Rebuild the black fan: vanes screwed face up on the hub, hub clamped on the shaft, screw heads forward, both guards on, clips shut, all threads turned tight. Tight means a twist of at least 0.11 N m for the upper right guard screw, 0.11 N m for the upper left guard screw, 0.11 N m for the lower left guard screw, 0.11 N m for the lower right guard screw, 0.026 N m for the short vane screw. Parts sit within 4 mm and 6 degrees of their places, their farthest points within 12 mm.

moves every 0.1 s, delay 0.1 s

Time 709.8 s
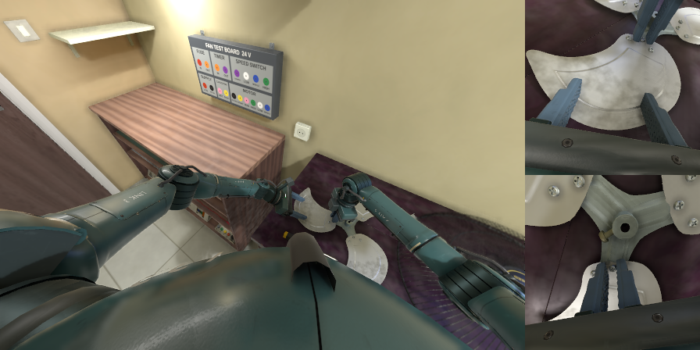C549 R570659332500600500501500400011e595593262 L542658342583555495494499400072e450581311 E511549

hold
R500499501
R500496501
R500495502
R500496501500497500503
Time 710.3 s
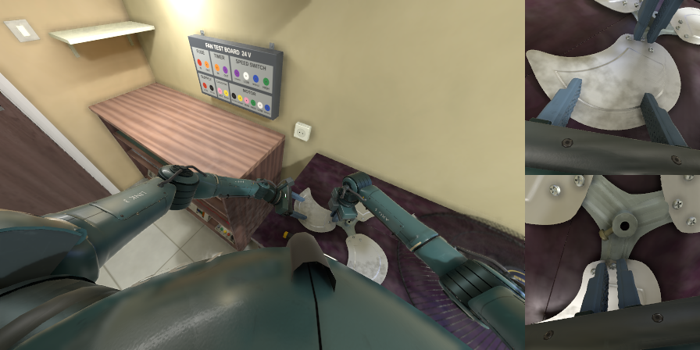C549 R570658332500600500501500400011e596593262 L542658342583555495494499400072e450581311 E511549

R496498497500483500500
R492500494499468500500
R489502492499460500500
R490502492500461500500
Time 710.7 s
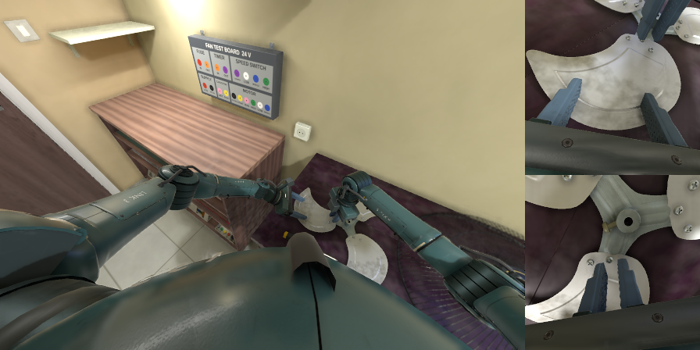C549 R568656330500600500525500403014e597592262 L542658342583555495494499400072e450581311 E511549

R494502495500475500500
R498501500500490501500
hold
hold
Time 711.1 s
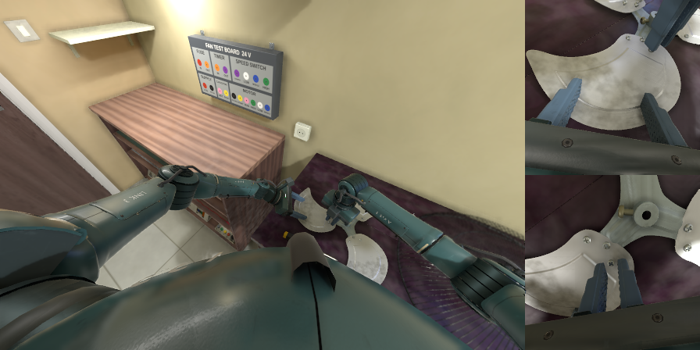C549 R565656328500600500559500419014e599590262 L542658342583555495494499400072e450581311 E511549

R501502501
hold
hold
R501504502
R501506502
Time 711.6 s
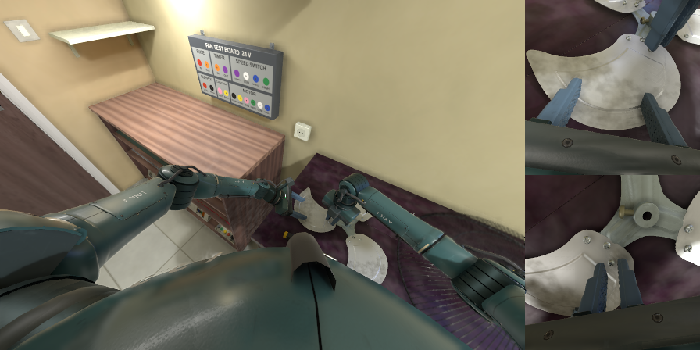C549 R566656328500600501559501419014e599590262 L542658342583555495494499400072e450581311 E511549

R500507502
R500507502
R500507501
R501508501
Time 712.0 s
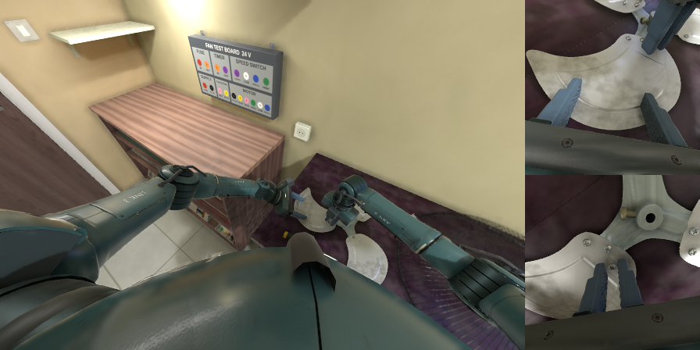C549 R566658328500600500559501419014e598591262 L542658342583555495494499400072e450581311 E511549

R501508501
R501501501
hold
hold
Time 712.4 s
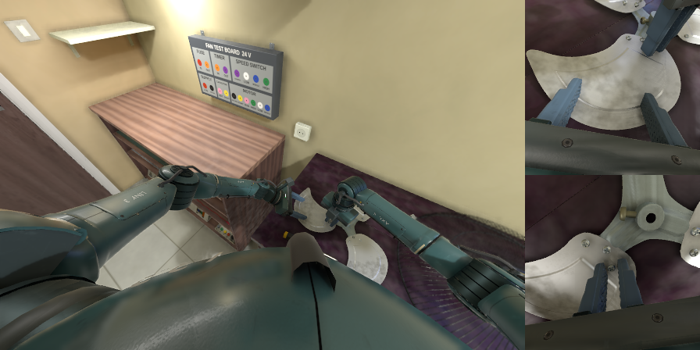C549 R566659328500600500559500419014e598591262 L542658342583555495494499400072e450581311 E511549

hold
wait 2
R501502502500500500497
R501503502
hold
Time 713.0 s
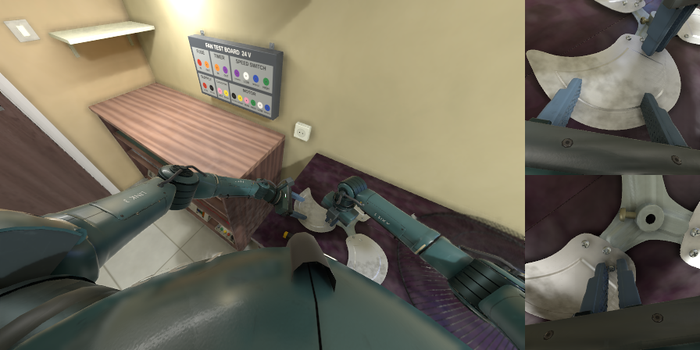C549 R566659328500600501559501419012e598591262 L542658342583555495494499400072e450581311 E511549

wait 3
R500502502500500500495
hold
hold
R501503501499500500497
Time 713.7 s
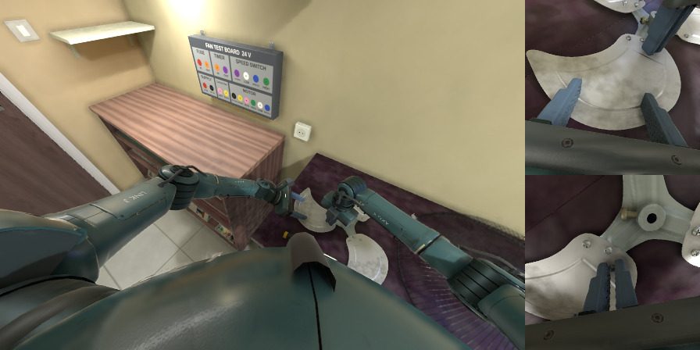C549 R566659328500600501559501419008e598591262 L542658342583555495494499400072e450581311 E511549

R501503501499511500500
R501503501499532500500
R501503501500547500500
R501503501500553500500
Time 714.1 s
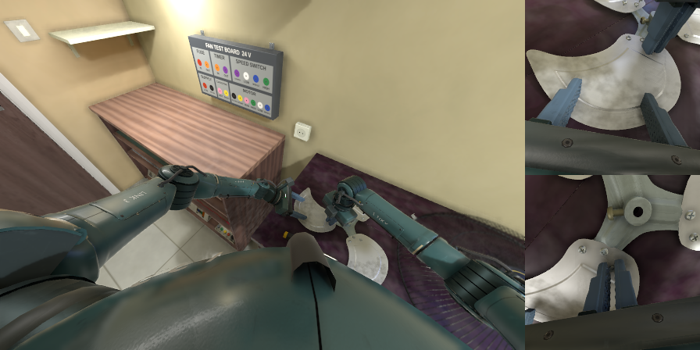C549 R566659328500600500533500406007e597592262 L542658342583555495494499400072e450581311 E511549

R500503501499554501500
R499503502499554501500
R499503502500542501500
R499503503500522501500
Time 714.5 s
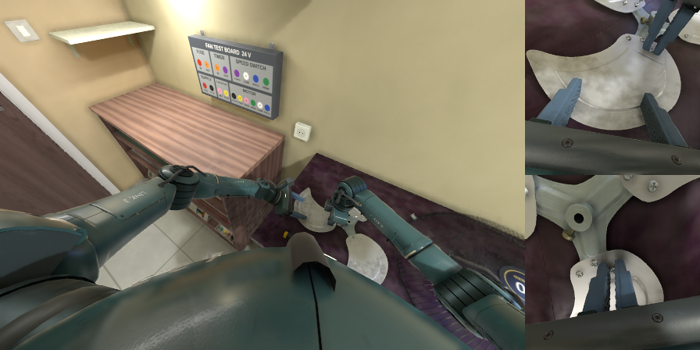C549 R566659328501600500460500408008e593596260 L542658342583555495494499400072e450581311 E511549

hold
hold
R501502502500500500500
hold
hold
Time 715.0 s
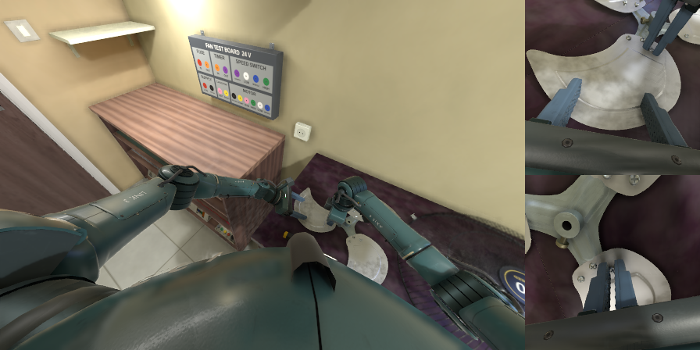C549 R566659328500600500451500413007e592597259 L542658342583555495494499400072e450581311 E511549

hold
R501502501
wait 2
R501502501499500500500
R501502501499500500505
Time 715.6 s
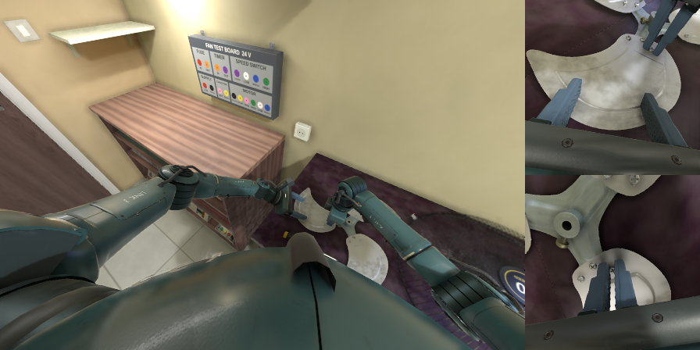C549 R566659328500600500451500413007e592597259 L542658342583555495494499400072e450581311 E511549

R501502501499500500504
hold
R500501502500500500500
hold
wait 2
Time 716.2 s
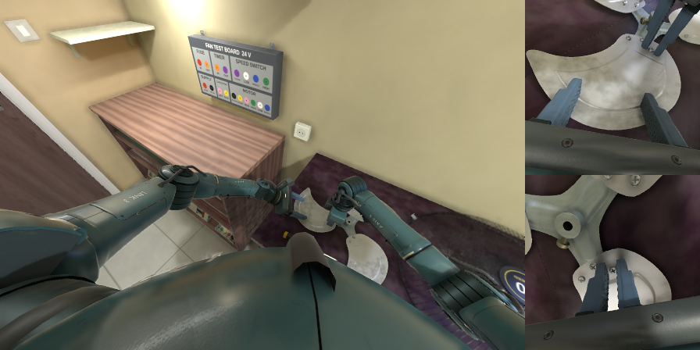C549 R566659328500600500451500413011e592597259 L542658342583555495494499400072e450581311 E511549

hold
R500493502500501500500
R499485503
R500483502
R501488502500497500503
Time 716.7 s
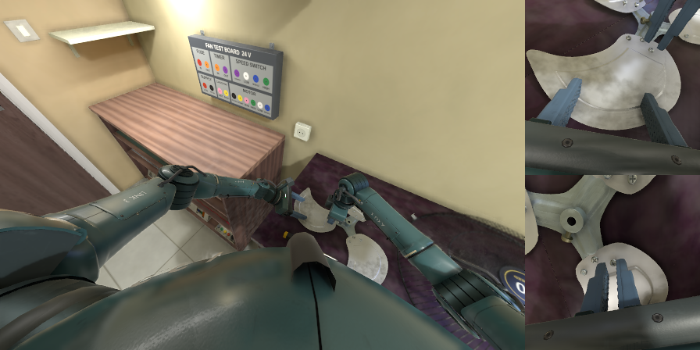C549 R566656328501600500450500413011e593597259 L542658342583555495494499400072e450581311 E511549

R506493504500480500500
R511498506500461500500
R521500510500451500500
R529502513500450500500
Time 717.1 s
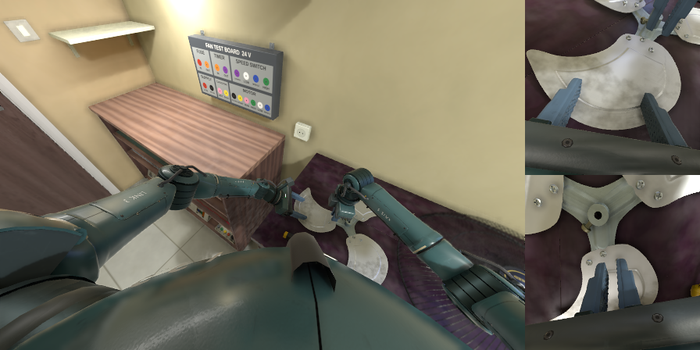C549 R568652329501600501476501403012e596594260 L542658342583555495494499400072e450581311 E511549

R535502517500449500500
R538502518500449500500
R537501517500450500500
R533501515500449500500
